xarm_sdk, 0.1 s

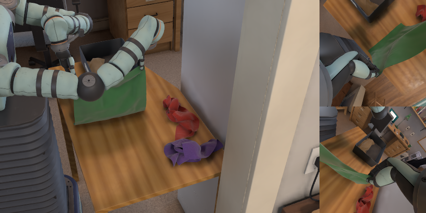R 555 -87 1051, -4 -17 -99, -9 98 -16, 0, tips 13 34 104, 17 45 104, 4 42 105. L 310 -121 1050, 24 -78 -58, 14 -56 81, 0, tips 12 -34 105, 18 -39 105, 6 -39 105. Base. Camera 367 -1332 1877, 16 76 -63, 98 -20 0
right.set_servo_cartesian([555.4, -87.0, 1050.7, -170.6, -3.0, -175.4])
right.set_gripper_position(0)
right.move_thumb(13.0, 33.9, 103.8)
right.move_index(16.6, 44.8, 104.3)
right.move_middle(4.4, 42.0, 105.0)
left.set_servo_cartesian([310.5, -120.9, 1050.5, 125.5, -1.6, 16.3])
left.set_gripper_position(0)
left.move_thumb(11.6, -33.9, 104.9)
left.move_index(18.5, -39.4, 104.6)
left.move_middle(5.7, -39.1, 105.5)
base.move(0.0, 0.0, 0.0)

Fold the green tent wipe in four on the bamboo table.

right.set_servo_cartesian([559.1, -114.0, 1036.1, -171.7, -3.0, -175.4])
right.set_gripper_position(2)
right.move_thumb(14.9, 52.3, 95.4)
right.move_index(16.5, 34.8, 100.0)
right.move_middle(4.3, 35.5, 101.2)
left.set_servo_cartesian([314.8, -147.7, 1036.1, 125.2, -1.8, 16.3])
left.move_thumb(14.8, -56.9, 94.6)
left.move_index(15.4, -25.2, 97.5)
left.move_middle(3.9, -31.9, 101.7)
